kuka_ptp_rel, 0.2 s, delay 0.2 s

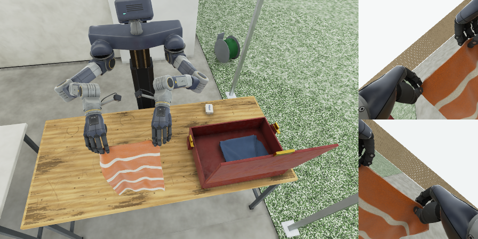R joints 30 98 -58 66 52 -62 28, 726 -177 516, 49 5 -87, 86 9 50, 0, tips 17 46 121, 23 59 126, 4 57 125, -13 51 122, -28 53 109. L joints 11 97 -57 60 43 -65 33, 725 28 515, 49 -10 -87, -85 19 -50, 0, tips 17 -46 122, 23 -62 127, 5 -58 127, -12 -50 122, -28 -52 110. Torso joints 610. Base. Camera 1184 10 1262, -59 13 -80, 18 98 3

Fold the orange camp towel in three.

R: PTP_REL {A1 0.81, A2 -1.53, A3 -0.34, A4 2.17, A5 -1.20, A6 0.13, A7 1.11}
L: PTP_REL {A1 0.76, A2 -1.48, A3 -0.46, A4 2.07, A5 -1.02, A6 0.09, A7 1.18}
SET_torso({t1 1.8})
